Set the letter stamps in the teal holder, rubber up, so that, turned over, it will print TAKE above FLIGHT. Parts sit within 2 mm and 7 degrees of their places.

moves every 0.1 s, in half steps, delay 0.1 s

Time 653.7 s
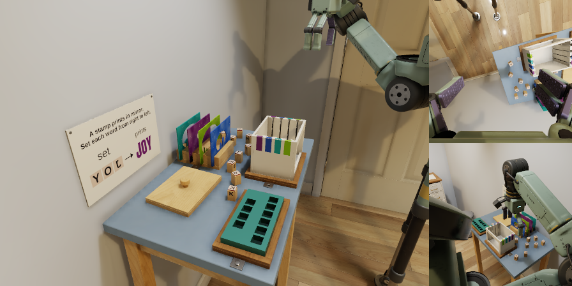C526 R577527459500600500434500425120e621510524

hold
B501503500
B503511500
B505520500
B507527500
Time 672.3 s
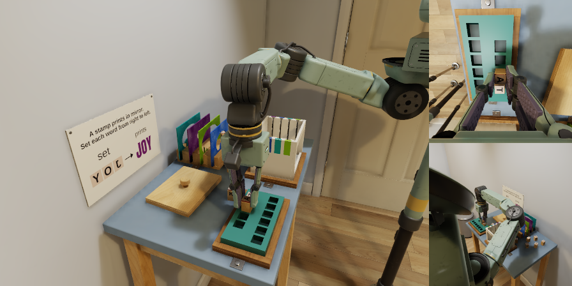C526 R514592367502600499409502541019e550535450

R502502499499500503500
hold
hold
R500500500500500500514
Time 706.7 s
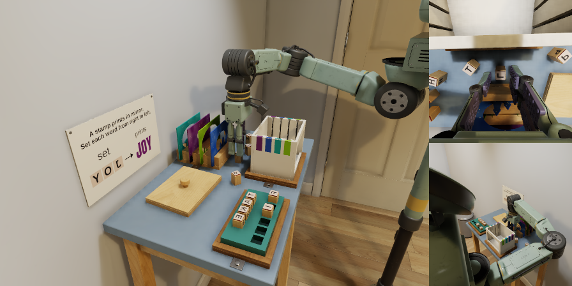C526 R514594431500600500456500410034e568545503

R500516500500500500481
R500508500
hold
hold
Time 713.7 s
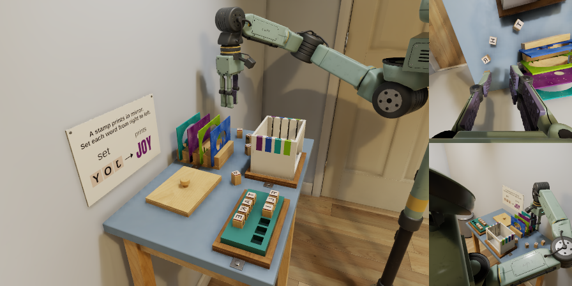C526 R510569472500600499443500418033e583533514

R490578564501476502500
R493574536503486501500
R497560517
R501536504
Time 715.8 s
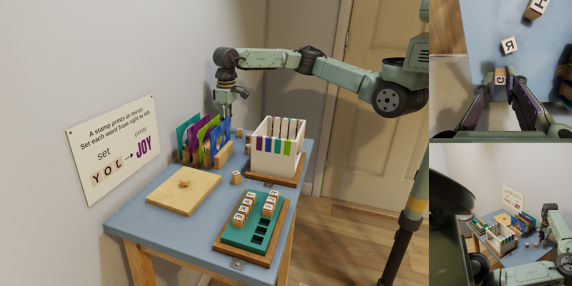C526 R507597485500600500457500410019e589547522

R501458497
R501430490500504500500
R503408479500510500500
R505398458500518500500
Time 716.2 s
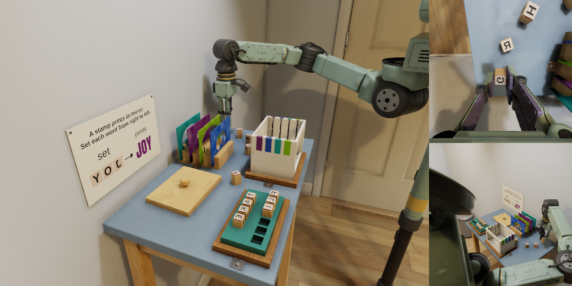C526 R508586484500600500455500411019e588540520

R505402436500524500500
R508418415502532499500
R511436401501540497500
R512454388499542498500
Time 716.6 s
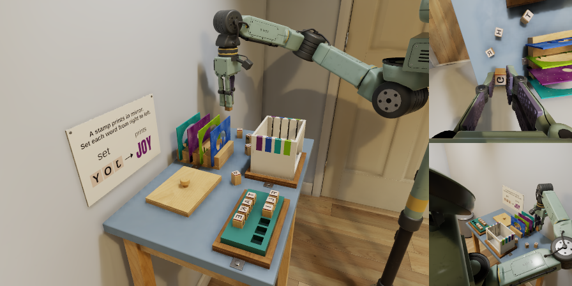C526 R509566468500600501438501422019e583528511

R512468381500542500500
R514482380502542499500
R513490376499544498500
R513498379499544498500e453496440
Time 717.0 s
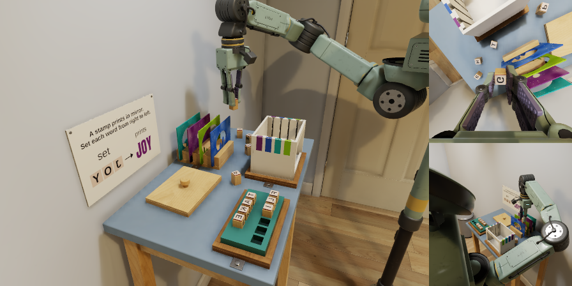C526 R512560446501600502418502442019e577521502

R514502380499542498500e451504437
R513504379499542498500e453502430
R513502379500544500500e453506426
R514504377500544500500e458502420
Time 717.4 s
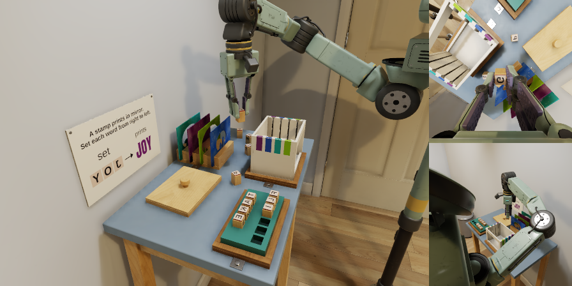C526 R514560419503600501404503472019e567520487

R513506379499542498500e465498415
R513510379499542498500e461514413
R514516380499542498500e465520412
R513528379497542499500
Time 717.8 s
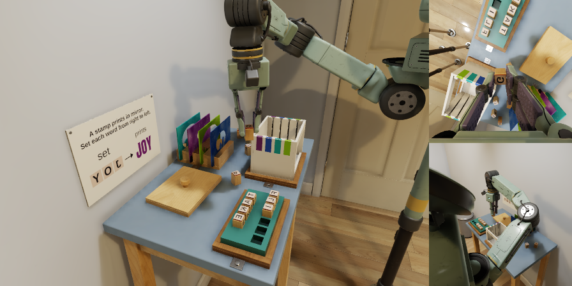C526 R518562388505600500400505508019e556523462

R513536386498540501500
R511552394498536501500
R509570410498528501500
R505582436498518501500
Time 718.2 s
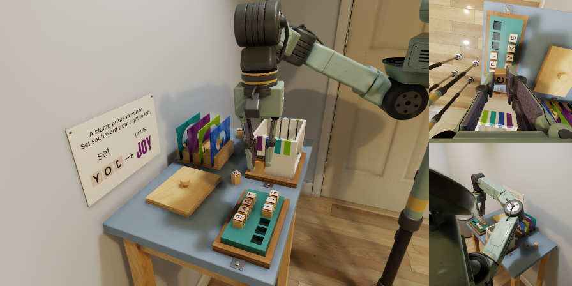C526 R520571364505600499407505535019e553527445

R502584463498510501500
R500566486
R501544497
R499522503
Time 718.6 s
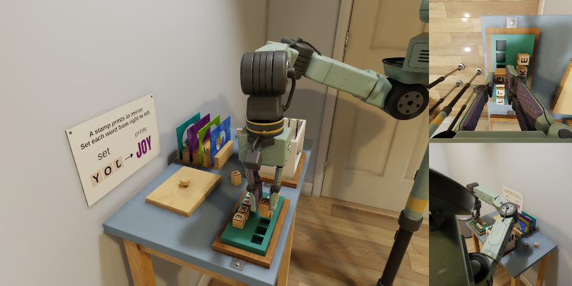C526 R521586357504600498409505541019e551532442

hold
hold
hold
R500502500
R500506500
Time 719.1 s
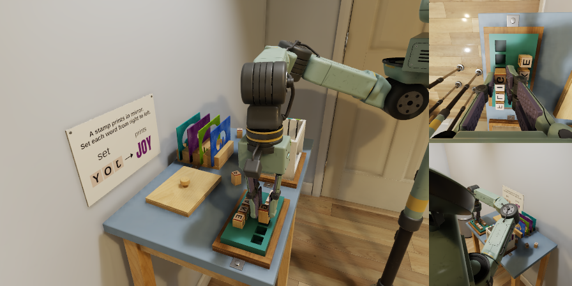C526 R521589357504600498409505541019e550533443

R500510500
R500514500
R502516499502500503500
R502518499504500507500
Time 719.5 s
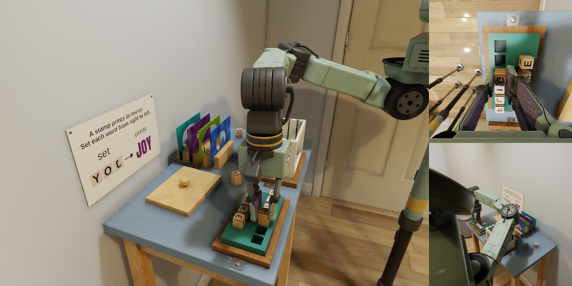C526 R521591357504600498409504541019e550534443

R502510499503500508500
hold
R501500502500500500500
hold
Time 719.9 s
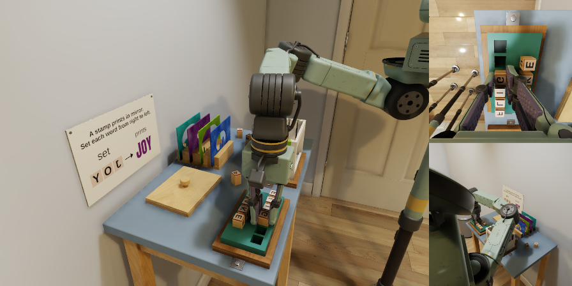C526 R521593357500600500409500541019e550534442

hold
hold
R500500500500500500515
hold
hold
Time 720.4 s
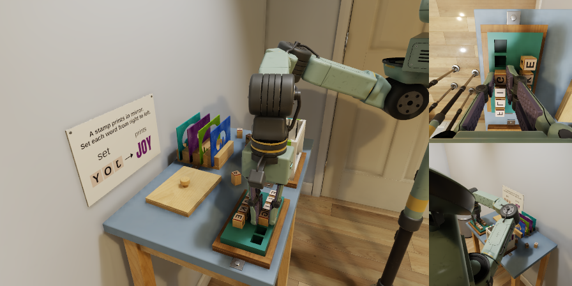C526 R522593357500600500409500541021e550534443

hold
hold
hold
R500490500
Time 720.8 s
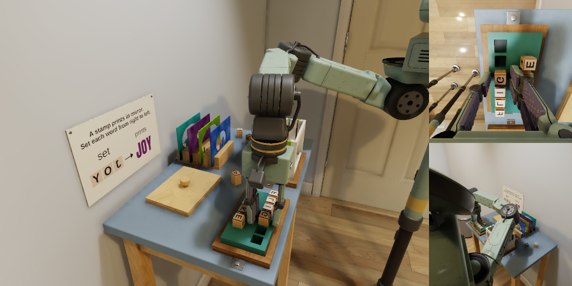C526 R522593357500600500409500541034e550534443

R500470500
R502446506
R501424519
R501416540e510474529
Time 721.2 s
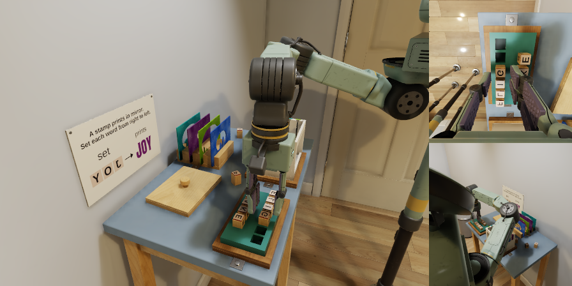C526 R522585358500600500409500541034e551531443

R502420568e508484555
R502434593500506500500e512482579
R505452608502518499500
R506466614502534499500
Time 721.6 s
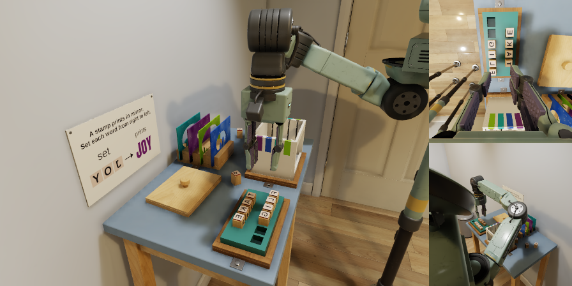C526 R522568377500600500412500547034e555524460

R504478618502554499500e526498600
R503486620501570497500e531506600
R503494620501578497500e544494598
R506496624502582499500e557484596
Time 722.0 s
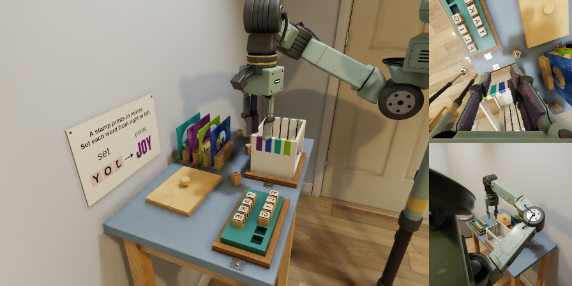C526 R523564400500600499438500578034e560524477

R506498621502582499500e551506591
R505502619502582499500e551516584
R505510622501582497500e563506580
R505516619501582497500e571496573
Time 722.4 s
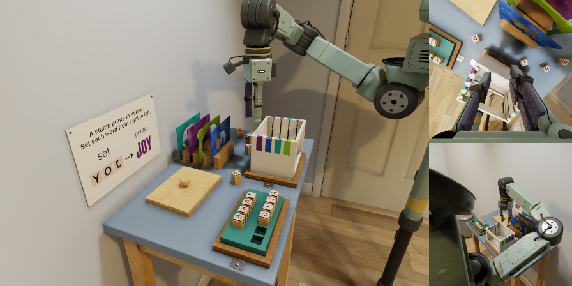C526 R525564427500600500495500600034e572524497

R504522618502582499500e573496566
R504536610502576499500
R504552603502572499500e558524555
R503564584500558500500e538548549
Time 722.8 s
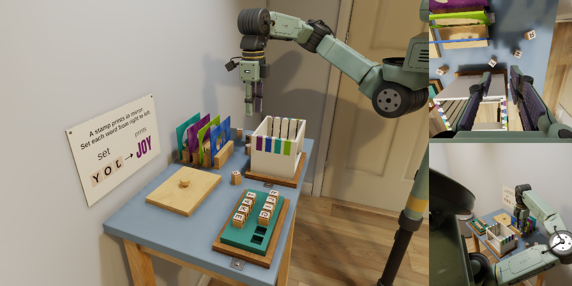C526 R526570452500600500553500585034e588524512

R502574557500538500500e523550538
R501570531502522499500e513534523
R501552512502510499500e505520511
R499530503e501512504
